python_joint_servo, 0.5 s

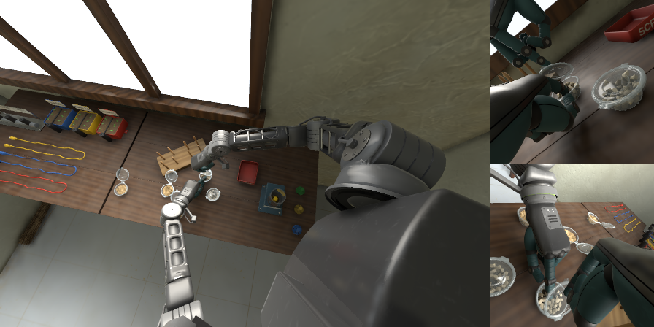R joints 8 39 -34 98 46 -46 -15, 480 -199 77, 1 0 -100, 75 66 1, 0, tips 21 44 80, 17 48 125, 6 44 74, -10 40 66. L joints 29 -3 -50 44 79 -37 -79, 481 -122 -8, 6 -25 -97, -18 95 -25, 0, tips 33 -78 95, 29 -112 121, 6 -40 64, -10 -38 59. Torso joints 502. Base. Camera 186 -49 860, 17 -32 -93, -88 -47 0
right.servo_j([0.144, 0.689, -0.588, 1.702, 0.808, -0.801, -0.259])
right.gripper.move(0.000)
right.move_thumb(0.021, 0.044, 0.080)
right.move_index(0.017, 0.048, 0.125)
right.move_middle(0.006, 0.044, 0.074)
right.move_ring(-0.010, 0.040, 0.066)
left.servo_j([0.500, -0.045, -0.874, 0.766, 1.374, -0.652, -1.384])
left.gripper.move(0.000)
left.move_thumb(0.033, -0.078, 0.095)
left.move_index(0.029, -0.112, 0.121)
left.move_middle(0.006, -0.040, 0.064)
left.move_ring(-0.010, -0.038, 0.059)
torso.move(0.502)
base.move(0.000, 0.000, 0.000)

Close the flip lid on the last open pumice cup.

right.servo_j([0.147, 0.678, -0.593, 1.693, 0.800, -0.798, -0.258])
right.move_index(0.017, 0.049, 0.124)
right.move_middle(0.006, 0.043, 0.074)
left.servo_j([0.506, 0.067, -0.958, 0.980, 1.302, -0.668, -1.160])
left.move_thumb(0.032, -0.079, 0.095)
left.move_index(0.029, -0.109, 0.122)
torso.move(0.501)
